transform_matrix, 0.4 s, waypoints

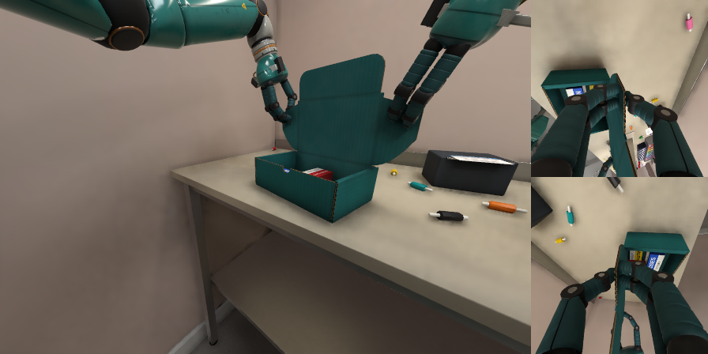R 548 -61 166, 39 26 -89, -83 52 -21, 0, tips 0 -10 145, 12 6 145, -12 4 146. L 690 172 164, 17 -34 -93, 83 -46 32, 0, tips 0 9 145, 12 -7 146, -12 -6 146. Base. Head 22 19. Camera 191 34 161, 88 35 -32, 37 -93 0
right matrix: -0.404 -0.829 0.387 0.548 -0.816 0.518 0.256 -0.061 -0.412 -0.213 -0.886 0.166; gripper: 0.000; thumb: 0.000 -0.010 0.145; index: 0.012 0.006 0.145; middle: -0.012 0.004 0.146
left matrix: 0.538 0.826 0.166 0.690 0.818 -0.465 -0.338 0.172 -0.202 0.318 -0.926 0.164; gripper: 0.000; thumb: 0.000 0.009 0.145; index: 0.012 -0.007 0.146; middle: -0.012 -0.006 0.146
base: 0.000 0.000 0.000
head: 0.382 0.325

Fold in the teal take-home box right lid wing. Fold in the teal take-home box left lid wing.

right matrix: -0.586 -0.646 0.490 0.538 -0.660 0.731 0.175 -0.052 -0.471 -0.220 -0.854 0.166; gripper: 0.001; thumb: 0.000 0.012 0.132; index: 0.012 -0.010 0.137; middle: -0.012 -0.014 0.136
left matrix: 0.311 0.926 0.213 0.679 0.895 -0.210 -0.393 0.177 -0.319 0.313 -0.895 0.163; thumb: 0.000 -0.013 0.132; index: 0.012 0.011 0.138; middle: -0.012 0.011 0.137
head: 0.379 0.325
